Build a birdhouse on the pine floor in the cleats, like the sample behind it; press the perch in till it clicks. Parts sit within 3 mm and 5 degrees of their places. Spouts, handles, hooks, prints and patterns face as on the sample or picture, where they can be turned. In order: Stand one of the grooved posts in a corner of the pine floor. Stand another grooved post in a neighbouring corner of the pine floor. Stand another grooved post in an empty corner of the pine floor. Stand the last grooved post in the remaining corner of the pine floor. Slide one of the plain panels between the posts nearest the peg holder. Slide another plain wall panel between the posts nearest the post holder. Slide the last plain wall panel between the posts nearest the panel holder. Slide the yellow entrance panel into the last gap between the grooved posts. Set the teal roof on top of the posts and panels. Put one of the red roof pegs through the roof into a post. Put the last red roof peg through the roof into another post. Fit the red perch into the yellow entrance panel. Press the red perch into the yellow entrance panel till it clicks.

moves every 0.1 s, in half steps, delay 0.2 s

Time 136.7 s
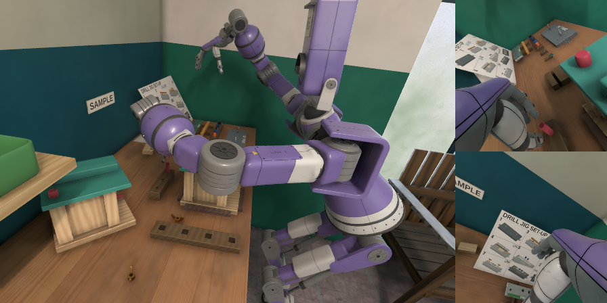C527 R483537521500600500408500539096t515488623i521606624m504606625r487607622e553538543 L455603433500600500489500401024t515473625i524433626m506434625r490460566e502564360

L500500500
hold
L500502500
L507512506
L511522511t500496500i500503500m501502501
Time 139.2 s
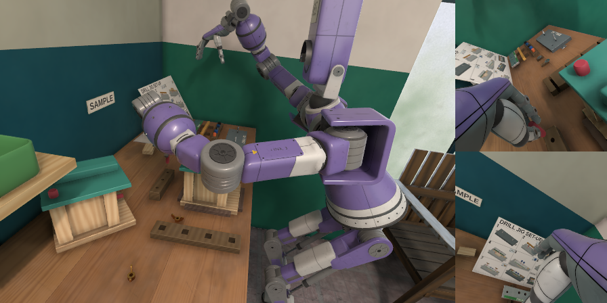C527 R484523520499600500408499539096t515488623i521606624m504606625r487607622e552527540 L457596435499600500487500401004t515463624i524445625m506443625r490459558e503563364

R500462500e503462497 L498460501e506470509
R499464498e501464497 L500462500501500502500e506472509
R502458499e503458497 L500458500e507468508
R502456499e506456498 L500456500e508462510
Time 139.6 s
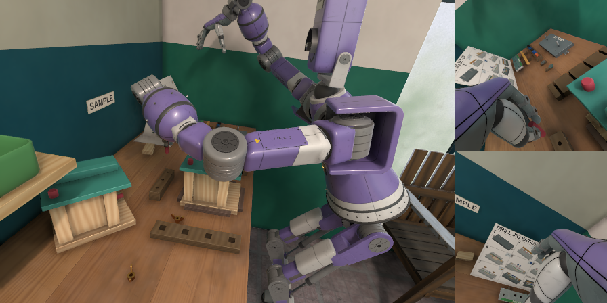C527 R484515521499600500408499539096t515488623i521606624m504606625r487607622e552519540 L457587435499600500487500401004t515463624i524445625m506443625r490458557e504557366

R500454500e505452496 L500452500e507458512
R500454500e507454497 L500454500e509460512
R500456500501500502500e507456497 L500456500e510460513
R503458501e510456498 L500458500e511458513
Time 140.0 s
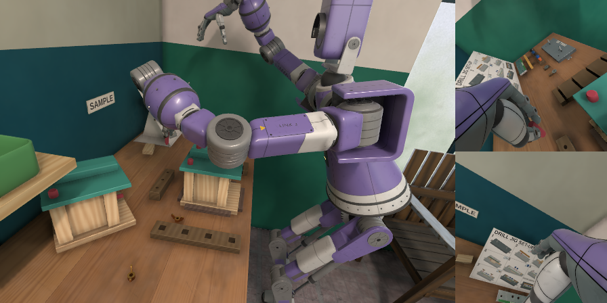C527 R484504520499600500408499539096t515488623i521606624m504606625r487607622e553509539 L457576435498600500487500401004t515463624i524445625m506443625r490458557e506549368

R502456499e509452496 L501456502e512456515
R500458500e510452494 L500458500e513458516
R500460500e510454494 L500460500e514458518
R500464500e510458494 L500464500e516458519
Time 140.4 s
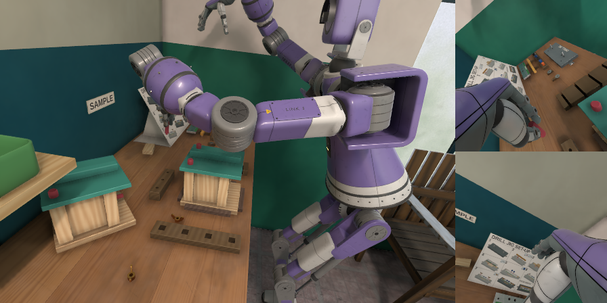C527 R485496520498600500408498539096t515488623i521606624m504606625r487607622e555499538 L457568435498600500487500401004t515463624i524445625m506443625r490458557e508540371

R498468501e510458494 L500470500e518458523
R496478500499500498500e512460493 L500478500e522460528
R494490500e510472494 L500492500499500498500e520470529
R492502501499500498500 L500504500e510490520
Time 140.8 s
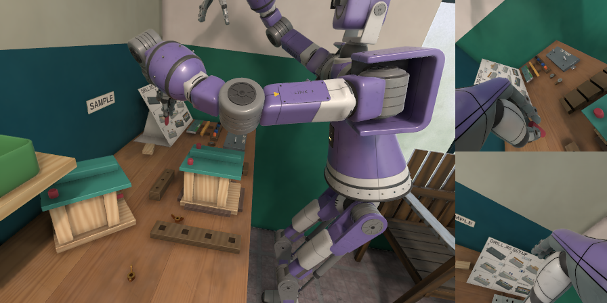C527 R485489520499600500408499538096t515488623i521606624m504606625r487607622e557490536 L457561435498600500487500401004t515463624i524445625m506443625r490458557e512531376

R494510502 L501510502499500498500
hold
hold
hold
